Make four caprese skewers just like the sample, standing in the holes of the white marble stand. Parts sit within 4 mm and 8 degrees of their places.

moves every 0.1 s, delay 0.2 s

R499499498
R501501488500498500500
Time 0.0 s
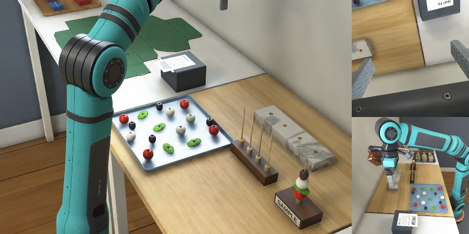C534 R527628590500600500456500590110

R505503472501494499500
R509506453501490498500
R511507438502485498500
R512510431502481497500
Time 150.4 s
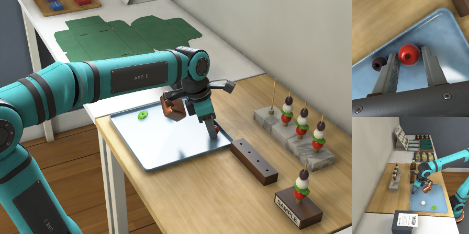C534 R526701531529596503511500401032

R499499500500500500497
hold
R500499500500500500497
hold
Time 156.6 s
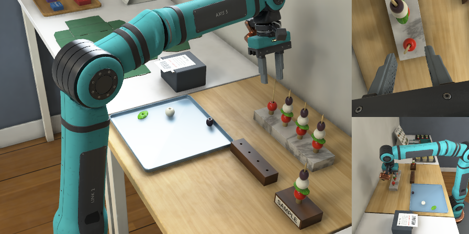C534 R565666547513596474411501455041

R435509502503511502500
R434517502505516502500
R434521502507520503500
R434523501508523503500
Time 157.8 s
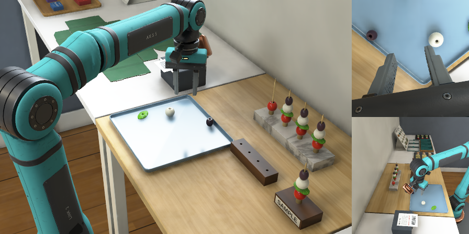C534 R502684552499600492402501520041

R438517502506517499500
R448512502505512499500
R459508501
R476504501
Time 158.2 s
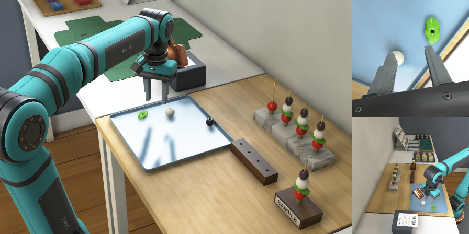C534 R482690553500600499408501540041

R488502500
hold
hold
hold
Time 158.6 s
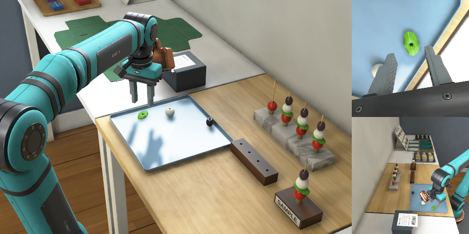C534 R476691553500600500409500542041

R499511500
R498523500500500500497
R498531500500500500496
R499529500500500500497
R499520499
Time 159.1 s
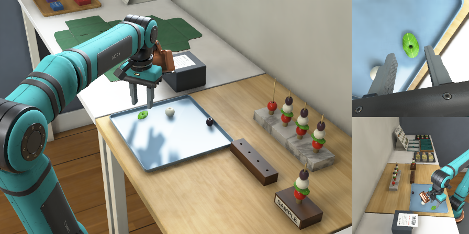C534 R476696553500600500409500542037

R500510499500500500497
hold
hold
R499499500500500500497
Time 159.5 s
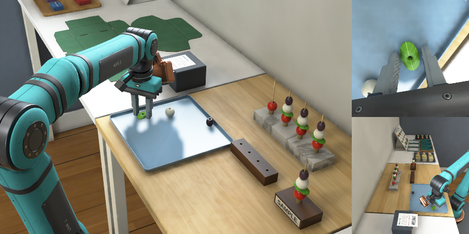C534 R476702553500600500409500542032

hold
R499499500500500500497
hold
R499499499500500500497
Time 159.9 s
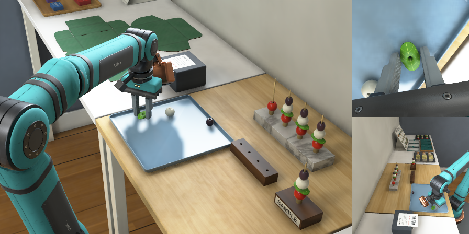C534 R476702553500600500409500542027

hold
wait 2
R501485499500499500500
R505471499500497500500
R519460499501494500500
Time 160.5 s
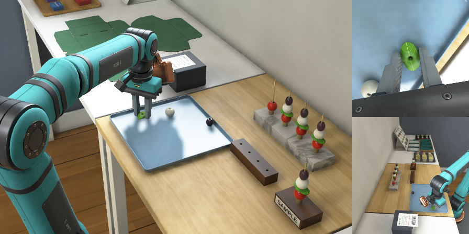C534 R476702553500600500409500542025

R535458498500490500500
R551461497500487500500
R559463496500484499500
R563467495500481499500
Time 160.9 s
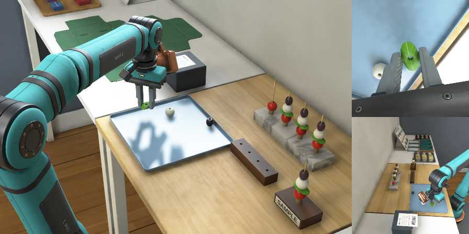C534 R483690553499600500406499535025

R565469495500479499500
R567472496499478499500
R568474496500478499500
R569476496500477499500
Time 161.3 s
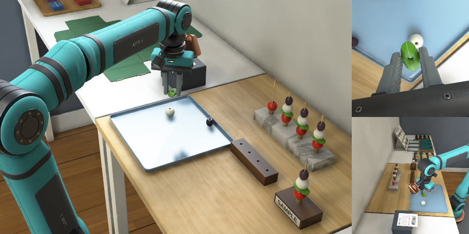C534 R503679551499600501401499514025

R569478495500477499500
R570479495499478499500
R570481495499479499500
R571483495500480499500
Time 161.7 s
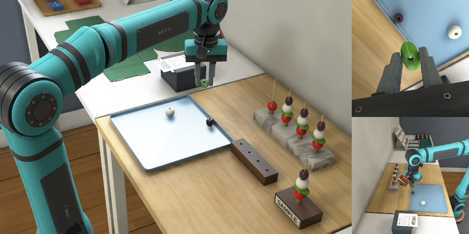C534 R526672550500600501401500488025

R571485495500481500500
R570487495500483500500
R567490496499486499500
R556493496499490499500
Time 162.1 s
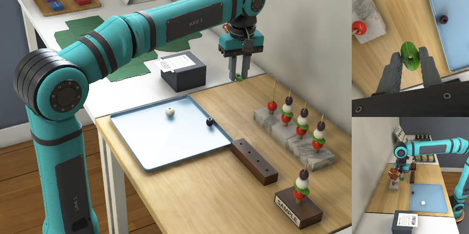C534 R550666548499600501406499466025

R542496497
R524497498
hold
R503499499
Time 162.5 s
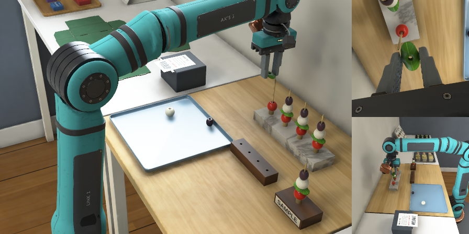C534 R568664547499600500410499456025

hold
hold
hold
R499503500
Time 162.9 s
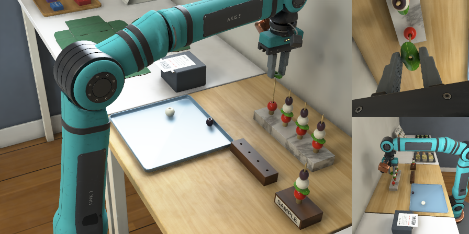C534 R570664546500600500410500456025

R499507500
R499512500
R499515499
R499522499
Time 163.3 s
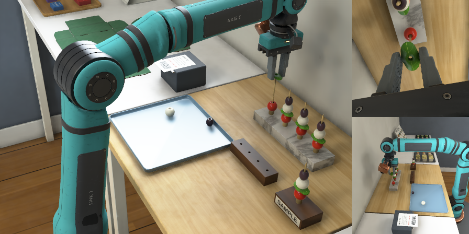C534 R570666547500600500410500456025

R499529499
R499536499
R499538500
R499534499
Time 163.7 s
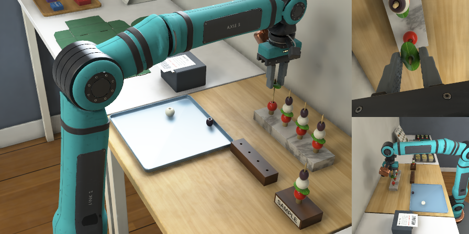C534 R570675547500600500410500456025

R499526500
R499515499
R499507499
hold
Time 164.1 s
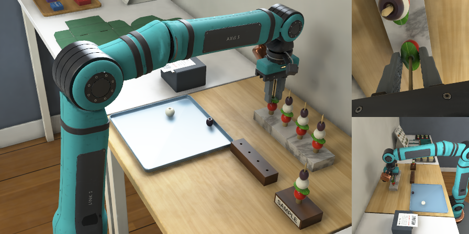C534 R570685547500600499410500456025

hold
R500499500501500500514
hold
hold
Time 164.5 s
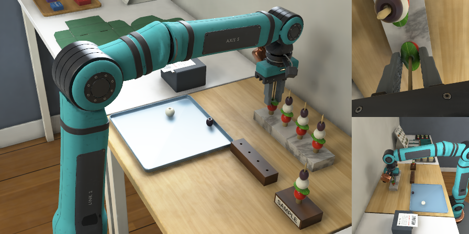C534 R570686547500600500410500456035

R499499499
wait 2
R499483499
R499466499
R498448499500499500500
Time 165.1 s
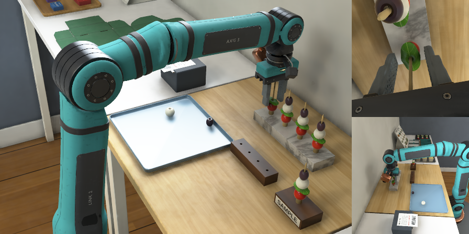C534 R570686547500600500410500456040

R494443500500498500500
R484449501
R470462502500497500500
R454481503500497500500
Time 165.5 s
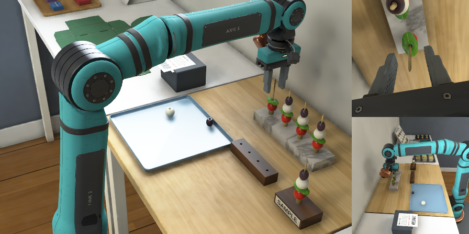C534 R569671547500600500411500455040

R442498504500496500503
R436512505500496500500
R435521505500495500500
R436525505500495500500
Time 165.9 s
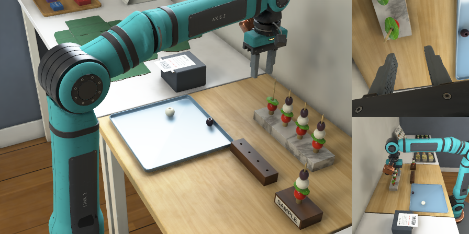C534 R554665548500600500412500452043

R437528504500495500500
R437529504500495501500
R438530504500496501500
R438530505501496501500
